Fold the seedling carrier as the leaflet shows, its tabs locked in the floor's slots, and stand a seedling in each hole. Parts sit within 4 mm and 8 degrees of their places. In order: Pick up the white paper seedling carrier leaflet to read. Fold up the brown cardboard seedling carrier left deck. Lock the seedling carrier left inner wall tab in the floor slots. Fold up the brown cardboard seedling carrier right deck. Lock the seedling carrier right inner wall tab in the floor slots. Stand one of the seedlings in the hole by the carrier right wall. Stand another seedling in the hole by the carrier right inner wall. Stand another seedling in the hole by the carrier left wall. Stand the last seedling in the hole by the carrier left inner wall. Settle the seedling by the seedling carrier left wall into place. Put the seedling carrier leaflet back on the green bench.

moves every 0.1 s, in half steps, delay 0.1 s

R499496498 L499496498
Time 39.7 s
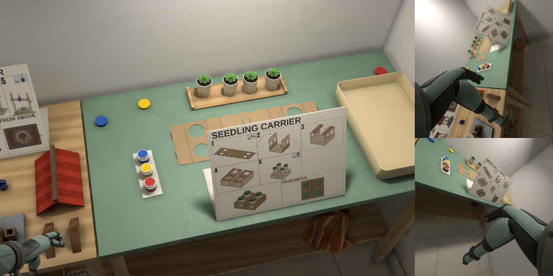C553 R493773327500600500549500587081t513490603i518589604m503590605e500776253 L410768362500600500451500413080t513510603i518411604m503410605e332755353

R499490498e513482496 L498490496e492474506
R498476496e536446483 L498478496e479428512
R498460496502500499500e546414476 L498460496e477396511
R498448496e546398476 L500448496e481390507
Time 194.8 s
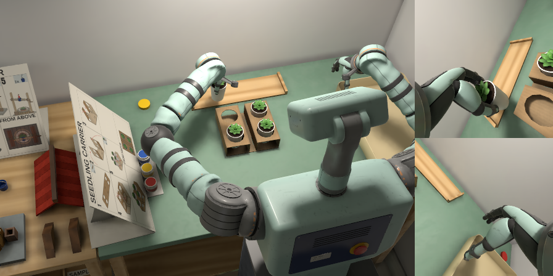C553 R615797535500600500470500596077t513494605i518584606m503584605e669784466 L516802526499600501472501404048t513491604i518431605m503431605e467766442

L545502433498526499500
L531504451498516499500
L517504472
hold
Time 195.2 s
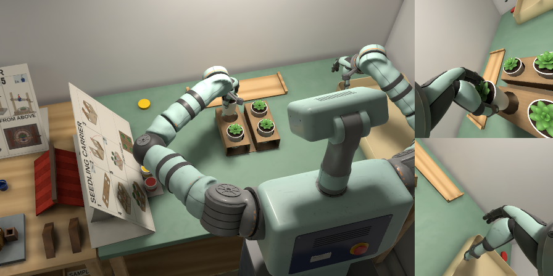C553 R615797535500600500470500596077t513494605i518584606m503584605e669784466 L522803515500600501459500409048t513491604i518431605m503431605e464767439

hold
hold
Lt501492500
hold
hold
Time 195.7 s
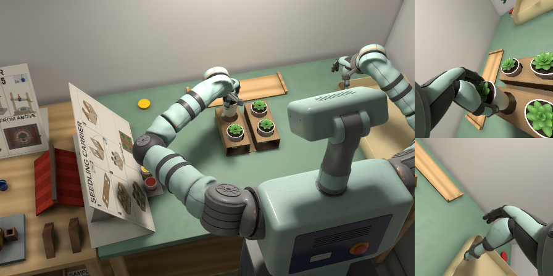C553 R614797535500600500470500596077t513494605i518584606m503584605e669784466 L523803515500600500459500409048t513491604i518431605m503431605e464768439

L500496500
hold
hold
hold
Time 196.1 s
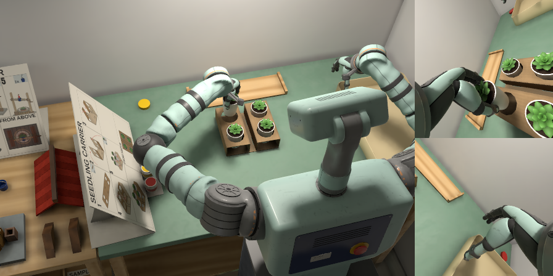C553 R614797535500600500470500596077t513494605i518584606m503584605e669784466 L523803515500600500459500409048t513492605i518431605m503431605e464768439

L499514497
L499534497
L499548497
L501552498
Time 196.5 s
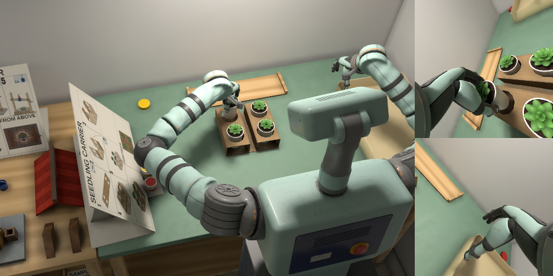C553 R615797535500600500470500596077t513494605i518584606m503584605e669784466 L523809515500600500459500409048t513491605i518431605m503431605e464770438

L501544496
L499532496
L499524497
L501516498
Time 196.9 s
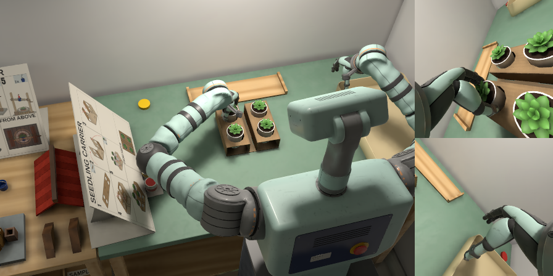C553 R614797535500600500470500596077t513494605i518584606m503584605e669784466 L523819515500600500459500409048t513492605i518431605m503431605e466776437

hold
hold
hold
L499498497500502500500t500496500i499502500m500501500
L499498497500504500500t499500500i500501500m500501500
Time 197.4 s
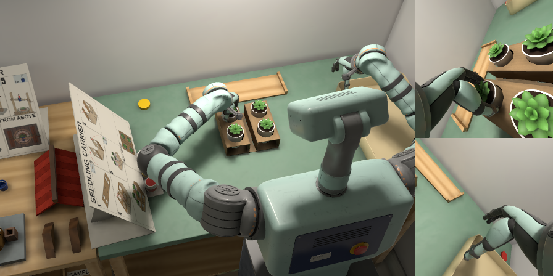C553 R614797535500600500470500596077t513494605i518584606m503584605e669784466 L523820515500600500459500409048t513492605i518431605m503431605e466777437

Lt500501500i500499500m500499500
L499496497500504500500t500502500i500498500m500498500
Lt500502500i500497500m500497500
L499490497500504500500t500503500i500497500m500497500
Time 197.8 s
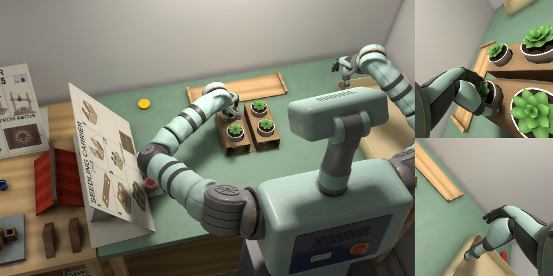C553 R615797535500600500470500596077t513494605i518584606m503584605e669784466 L523820515500600500456500410052t513494605i518429606m503429605e466777437

L500454494t500508500i500492500m500492500
L503416484t500511500i500489500m500488500
L508418461
L512442437500502500500
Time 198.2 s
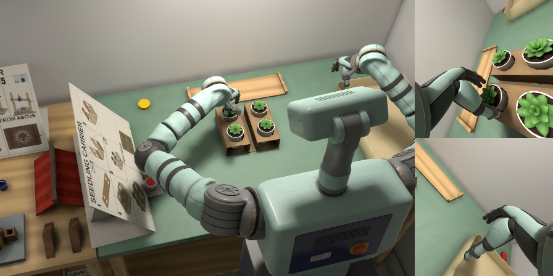C553 R614797535500600500470500596077t513494605i518584606m503584605e669784466 L523809513500600500455500411071t513503605i518418606m503419605e462770437

L515476414500504500500
L515502408498504499500
L510508438
L505502477498502499500
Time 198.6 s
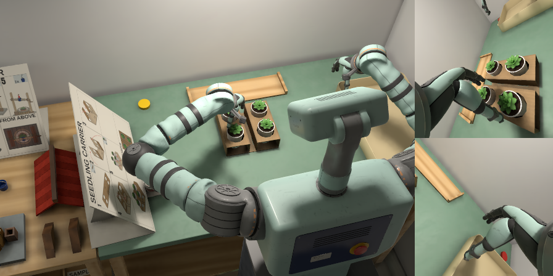C553 R615797535500600500470500596077t513494605i518584606m503584605e669784466 L526805498500600501453501411077t513506605i518416606m503416605e457769431

L501500496
hold
hold
hold
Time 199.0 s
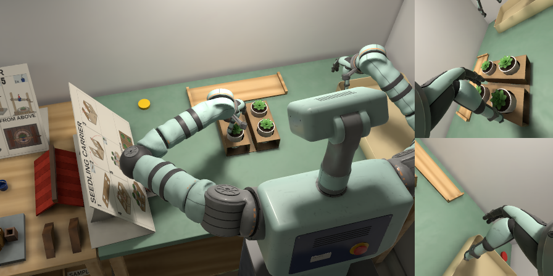C553 R614797535500600500470500596077t513494605i518584606m503584605e669784466 L526805495500600500453500412077t513506605i518416606m503416605e456769430

L499514496t500495500i500504500m501506500
L499532496
L497540495i500504500m500506501
L499540496t500496500i500504500m500505501
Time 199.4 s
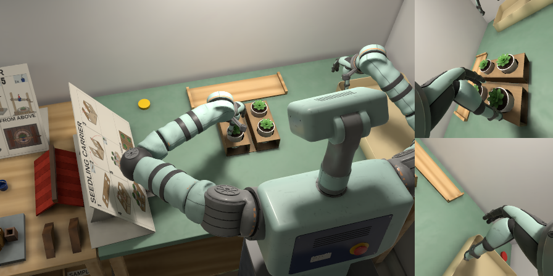C553 R614797535500600500470500596077t513494605i518584606m503584605e669784466 L526810495500600500453500412068t513501605i518420606m504421605e457773429

L501536496t500496500i500504500m500505500
L501530498t500496500i500504500m500505500
L499522497t500496500i500504500m500505500
L499514497t500496500i500504500m500505500
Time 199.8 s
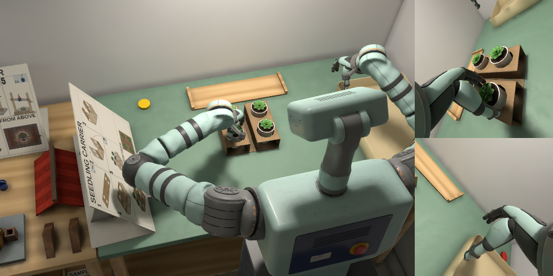C553 R614797535500600500470500596077t513494605i518584606m503584605e669784466 L526818495500600500453500412059t513497605i518424606m504426605e457776428

L499506497t500496500i500504500m500505500
L501500498t500496500i500504500m500505500
Lt500496500i500504500m500505500
Lt500501500i500504500m500500499
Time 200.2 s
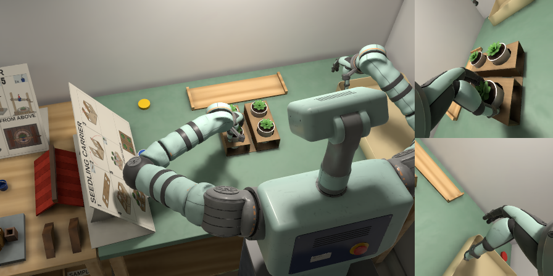C553 R614797535500600500470500596077t513494605i518584606m503584605e669784466 L526820495500600500453500412051t513494605i518429606m504431606e458778427

Li500501500
Lt500496500i500501500m500502500
Lt500490500i500503500m500504500
Li500504500
Li500505499m500504499
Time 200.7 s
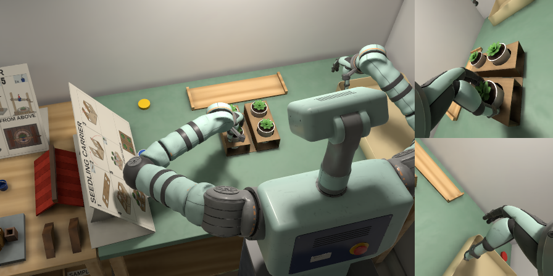C553 R614797535500600500470500596077t513494605i518584606m503584605e669784466 L526820495500600500453500412049t513493605i518431606m503432605e458778427

hold
hold
L501494496t500491499i500504500
L501490496
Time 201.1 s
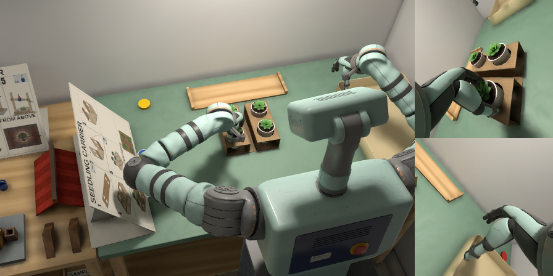C553 R614797535500600500470500596077t513494605i518584606m503584605e669784466 L526820495500600500453500412048t513493605i518432605m503433605e458778427

L503492499
L503496499
L501500496
L501502496
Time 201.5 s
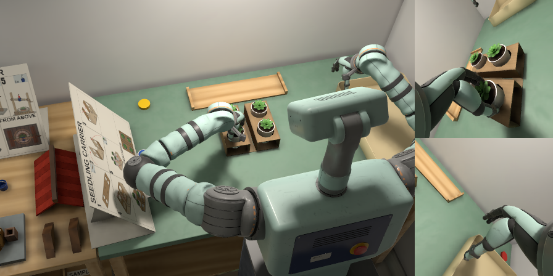C553 R614797535500600500470500596077t513494605i518584606m503584605e669784466 L527819495500600500453500412048t513493604i518431605m503432605e458777428

L501502498
hold
hold
L499496497500498500500t500494500i500503500
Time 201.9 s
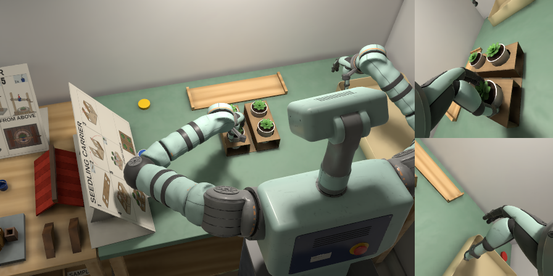C553 R614797535500600500470500596077t513494605i518584606m503584605e669784466 L527820494500600500453500412048t513493604i518431605m503432605e458778427

L499496497500496500500t500498500i500501500m500501500
Lt500501500i500499500m500499500
L501498498500496500500t500501500m500498500
Lt500502500i500498500m500498500
